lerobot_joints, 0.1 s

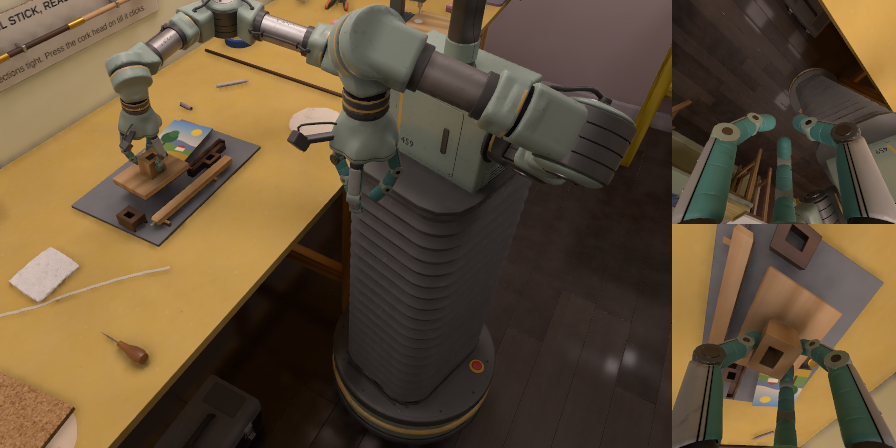R joints 120 64 -125 85 -116 100 -116, 493 -522 120, 3 -13 -99, 21 -97 13, 37, tips 0 -38 149, 16 14 150, -16 14 150. L joints 133 28 -95 88 -101 133 -75, 433 129 390, 0 0 -100, 0 -100 0, 24, tips 0 20 147, 17 -10 147, -17 -10 147. Torso joints 386. Base. Camera 862 524 921, -48 -51 -71, -72 69 0
{"right_j1.pos": 119.6, "right_j2.pos": 64.3, "right_j3.pos": -125.4, "right_j4.pos": 84.8, "right_j5.pos": -115.8, "right_j6.pos": 100.3, "right_j7.pos": -116.3, "right_grip.pos": 26, "right_thumb_x.pos": 0.0, "right_thumb_y.pos": -37.6, "right_thumb_z.pos": 149.4, "right_index_x.pos": 16.2, "right_index_y.pos": 13.7, "right_index_z.pos": 150.4, "right_middle_x.pos": -16.2, "right_middle_y.pos": 13.7, "right_middle_z.pos": 150.1, "left_j1.pos": 132.7, "left_j2.pos": 27.5, "left_j3.pos": -95.3, "left_j4.pos": 88.2, "left_j5.pos": -101.2, "left_j6.pos": 133.0, "left_j7.pos": -74.9, "left_grip.pos": 17, "left_thumb_x.pos": 0.0, "left_thumb_y.pos": 20.2, "left_thumb_z.pos": 146.6, "left_index_x.pos": 17.3, "left_index_y.pos": -9.8, "left_index_z.pos": 146.8, "left_middle_x.pos": -17.3, "left_middle_y.pos": -9.8, "left_middle_z.pos": 146.8, "t1.pos": 386.4, "forward.pos": 0.0, "left.pos": 0.0, "turn_left.pos": 0.0}

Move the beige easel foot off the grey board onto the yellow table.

{"right_j1.pos": 122.0, "right_j2.pos": 63.6, "right_j3.pos": -124.6, "right_j4.pos": 93.3, "right_j5.pos": -117.7, "right_j6.pos": 104.4, "right_j7.pos": -105.8, "right_grip.pos": 15, "right_thumb_x.pos": 0.0, "right_thumb_y.pos": -15.2, "right_thumb_z.pos": 143.4, "right_index_x.pos": 8.7, "right_index_y.pos": 0.4, "right_index_z.pos": 145.6, "right_middle_x.pos": -7.9, "right_middle_y.pos": 1.1, "right_middle_z.pos": 145.4, "left_j1.pos": 132.7, "left_j2.pos": 27.6, "left_j3.pos": -95.3, "left_j4.pos": 88.3, "left_j5.pos": -101.2, "left_j6.pos": 132.9, "left_j7.pos": -74.8, "left_grip.pos": 17, "left_thumb_x.pos": 0.0, "left_thumb_y.pos": 20.2, "left_thumb_z.pos": 146.6, "left_index_x.pos": 17.7, "left_index_y.pos": -9.6, "left_index_z.pos": 146.3, "left_middle_x.pos": -17.7, "left_middle_y.pos": -9.6, "left_middle_z.pos": 146.3, "t1.pos": 386.6, "forward.pos": 0.0, "left.pos": 0.1, "turn_left.pos": 0.0}
